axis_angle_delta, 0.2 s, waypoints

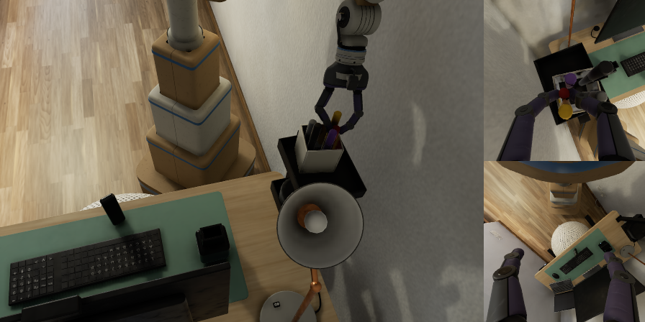R 284 17 719, 0 0 -100, 0 100 0, 126, tips 0 -74 146, 0 74 147. L 291 635 451, 43 21 -88, 43 -90 -1, 10, tips 0 13 145, 0 -13 146. Camera 882 698 1106, -50 -25 -83, -50 86 4

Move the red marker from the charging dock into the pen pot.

right position: 0.0 0.0 0.0; rotation: 0.69 -0.72 -0.05 0.1
left position: 0.0 0.0 0.0; rotation: -0.88 0.39 -0.25 0.1; gripper: 0.0; thumb: 0.0 -0.1 0.0; index: 0.0 0.2 -0.1
